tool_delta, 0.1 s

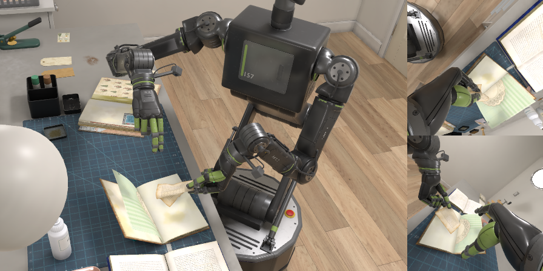R -74 837 935, 2 95 -32, 30 -31 -90, 96, tips 15 -11 123, 23 105 125, 6 105 126, -10 39 69, -21 38 64. L 42 933 853, -94 24 -24, -23 -97 -6, 0, tips 13 -40 125, 19 -53 126, 6 -45 63, -10 -43 56, -22 -42 51. Camera 1024, 5 65 75, 100 -8 0

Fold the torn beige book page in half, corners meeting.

R500500500t500500500i500501500m500501500r500500498l500500498 L500500500500500500500t503482493i501519492m500500501r500500500l500500500
